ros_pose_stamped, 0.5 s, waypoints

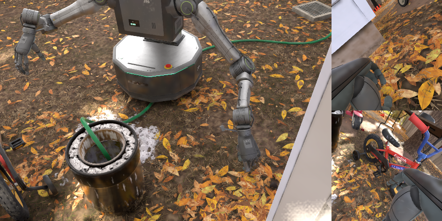R 567 -451 397, 0 0 -100, 100 0 0, 114, tips 18 -13 147, 25 124 148, 5 125 149, -15 125 145, -33 123 122. L 581 704 67, 1 1 -100, -84 -54 -1, 19, tips 20 -30 128, 20 -82 130, 7 -52 88, -12 -48 78, -26 -47 71. Camera 1436 763 1205, -65 -34 -68, -40 91 -7
right_pose: {position: {x: 0.5666, y: -0.4512, z: 0.3974}, orientation: {x: -0.707, y: -0.707, z: 0.001, w: 0.000}}
right_gripper: {position: 0.1142}
right_thumb: {thumb_x: 0.0177, thumb_y: -0.0126, thumb_z: 0.1470}
right_index: {index_x: 0.0251, index_y: 0.1241, index_z: 0.1484}
right_middle: {middle_x: 0.0047, middle_y: 0.1246, middle_z: 0.1491}
right_ring: {ring_x: -0.0149, ring_y: 0.1251, ring_z: 0.1447}
right_little: {little_x: -0.0334, little_y: 0.1229, little_z: 0.1224}
left_pose: {position: {x: 0.5813, y: 0.7043, z: 0.0665}, orientation: {x: -0.878, y: 0.479, z: 0.000, w: 0.008}}
left_gripper: {position: 0.0189}
left_thumb: {thumb_x: 0.0198, thumb_y: -0.0299, thumb_z: 0.1281}
left_index: {index_x: 0.0203, index_y: -0.0816, index_z: 0.1298}
left_middle: {middle_x: 0.0073, middle_y: -0.0516, middle_z: 0.0881}
left_ring: {ring_x: -0.0117, ring_y: -0.0480, ring_z: 0.0785}
left_little: {little_x: -0.0257, little_y: -0.0467, little_z: 0.0710}

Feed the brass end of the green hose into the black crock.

right_pose: {position: {x: 0.5666, y: -0.4513, z: 0.3973}, orientation: {x: -0.707, y: -0.707, z: 0.001, w: 0.000}}
left_pose: {position: {x: 0.5783, y: 0.7095, z: 0.0570}, orientation: {x: -0.883, y: 0.470, z: 0.000, w: 0.003}}
left_thumb: {thumb_x: 0.0198, thumb_y: -0.0298, thumb_z: 0.1281}
left_index: {index_x: 0.0199, index_y: -0.0817, index_z: 0.1296}
left_middle: {middle_x: 0.0073, middle_y: -0.0517, middle_z: 0.0882}
left_ring: {ring_x: -0.0119, ring_y: -0.0476, ring_z: 0.0783}
left_little: {little_x: -0.0249, little_y: -0.0467, little_z: 0.0702}
